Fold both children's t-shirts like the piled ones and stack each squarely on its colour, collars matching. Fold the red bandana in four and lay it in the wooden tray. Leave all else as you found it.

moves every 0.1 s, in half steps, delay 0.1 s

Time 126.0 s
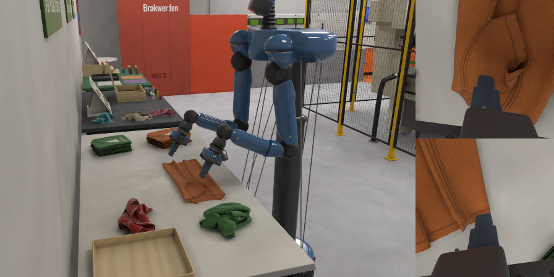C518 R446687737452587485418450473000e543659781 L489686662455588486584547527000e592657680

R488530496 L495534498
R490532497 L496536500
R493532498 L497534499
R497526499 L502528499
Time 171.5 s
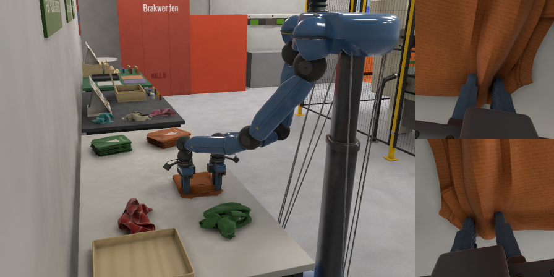C518 R508701663498600499467500595028e583639693 L471701655499600502533502406023e539623616

L502510499497500499509
hold
R500508500501500497490 L499510498499500498495
R500510500501500497490 L499510498
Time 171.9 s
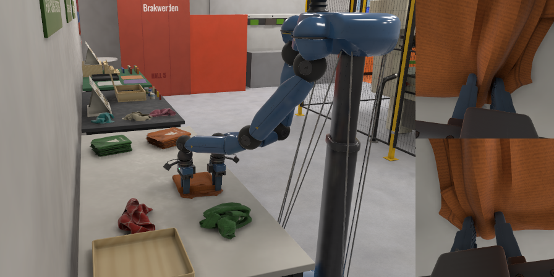C518 R508701663498600499467500595028e583639694 L471701655499600501533501406022e539623617

R501508502499500498490
R501508502
L501510497
R500508500502500499500
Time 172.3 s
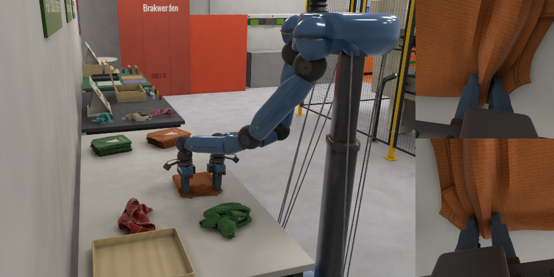C518 R508701663498600499467500595020e583639693 L471700655500600501533501406019e539622617

R500508500502500499490 L501510497500500500491
R501508502501500497490 L501510497500500500491
R501510502499500498494 L501510497499500498492
R501510502500500500494 L501510497499500498492
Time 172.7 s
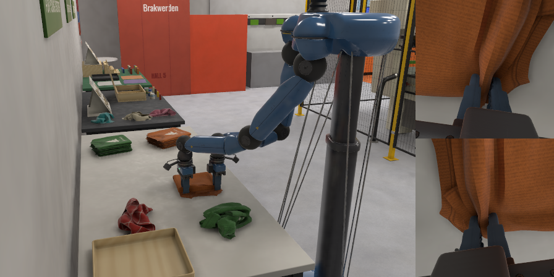C518 R507701663498600500467500595009e582639693 L471700655499600502533502406013e539623617

R501508502502500499495 L501510497498500501494
R500508500501500497495 L501510497498500501494
L500510500499500498494
R501510502
